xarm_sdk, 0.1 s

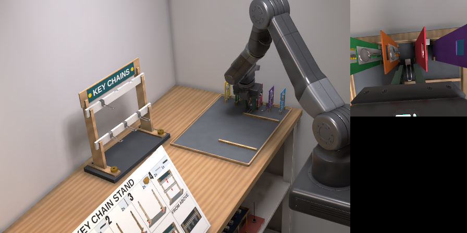R 513 -369 28, 0 -26 -97, -100 0 0, 26. Base. Camera -242 1352 1107, 47 -72 -51, -86 -51 -8
arm.set_servo_cartesian([512.9, -369.3, 27.8, 179.9, -14.9, -90.0])
arm.set_gripper_position(201)
base.move(0.0, 0.0, 0.0)

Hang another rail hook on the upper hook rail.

arm.set_servo_cartesian([512.5, -372.1, 19.7, 180.0, -14.7, -90.0])
